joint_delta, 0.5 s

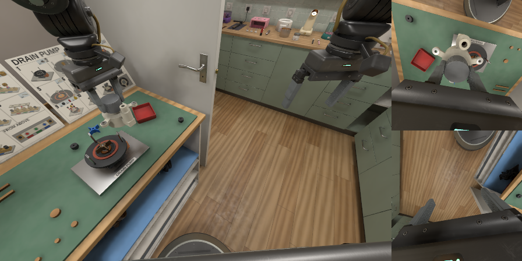R joints -29 140 53 117 -77 42 157, 425 -318 1125, 0 0 -100, 0 100 0, 110. L joints 139 25 -123 105 -69 39 -141, 493 221 1095, 0 0 -100, -81 58 0, 51. Torso joints 666. Camera 129 -5 1361, 67 -4 -74, -6 -100 0

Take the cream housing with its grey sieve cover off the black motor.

L446437507434520484513492
